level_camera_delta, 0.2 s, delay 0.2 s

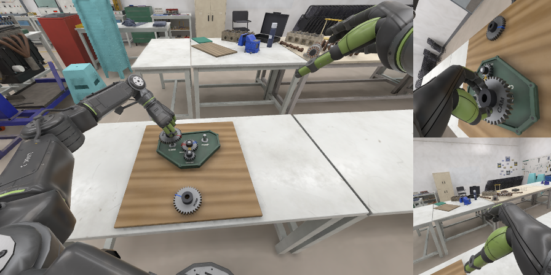R 211 85 324, -37 58 72, 65 -39 65, 96, tips 15 -12 123, 21 106 124, 4 106 125, -13 107 122, -28 104 102. L -160 451 510, 25 94 23, -66 -1 75, 30, tips 14 -22 124, 23 -68 125, 5 -66 125, -10 -43 56, -22 -42 51. Base. Camera 566, 0 69 72, 100 0 0

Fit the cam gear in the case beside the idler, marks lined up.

R500500500500500500500 L501506499497502504485t502464486i498520493m500516493r500500499l500500500 B500500500
